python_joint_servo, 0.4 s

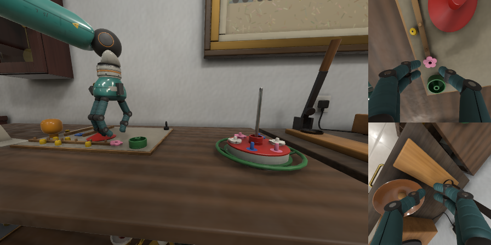R joints 131 66 -100 63 -56 68 134, 694 -243 159, 25 31 -92, 37 85 39, 15, tips 0 -17 145, 12 16 147, -12 16 147. L joints 76 118 -55 124 -73 73 39, 373 415 61, -1 -1 -100, 99 15 -1, 35, tips 0 27 145, 12 -25 147, -12 -26 146. Torso joints 366. Base. Head 31 10. Camera 172 48 145, 84 51 -17, 52 -85 0
right.servo_j([2.286, 1.152, -1.753, 1.102, -0.975, 1.186, 2.343])
right.gripper.move(0.015)
right.move_thumb(0.000, -0.017, 0.145)
right.move_index(0.012, 0.016, 0.147)
right.move_middle(-0.012, 0.016, 0.147)
left.servo_j([1.319, 2.067, -0.962, 2.171, -1.276, 1.274, 0.674])
left.gripper.move(0.035)
left.move_thumb(0.000, 0.027, 0.145)
left.move_index(0.012, -0.025, 0.147)
left.move_middle(-0.012, -0.026, 0.146)
torso.move(0.366)
base.move(0.000, 0.000, 0.000)
head.move(0.546, 0.172)

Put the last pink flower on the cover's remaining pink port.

left.servo_j([1.316, 2.081, -0.970, 2.169, -1.270, 1.261, 0.647])
left.gripper.move(0.036)
left.move_thumb(0.000, 0.027, 0.146)
left.move_index(0.012, -0.026, 0.147)
head.move(0.544, 0.172)
